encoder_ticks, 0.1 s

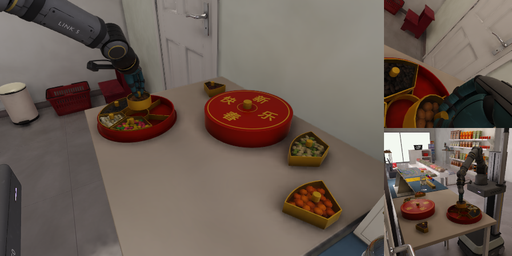R joints -31 36 -5 89 46 24 -60, 530 306 953, 4 4 -100, 64 77 6, 8, tips 13 29 104, 18 50 105, 4 49 105. Torso joints 568. Base. Camera 331 -374 1254, 42 73 -54, 85 -52 -5
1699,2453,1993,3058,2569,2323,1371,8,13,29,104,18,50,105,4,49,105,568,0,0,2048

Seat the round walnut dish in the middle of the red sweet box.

1661,2482,1994,3040,2560,2294,1406,0,13,39,101,18,44,103,4,46,104,568,0,0,2048
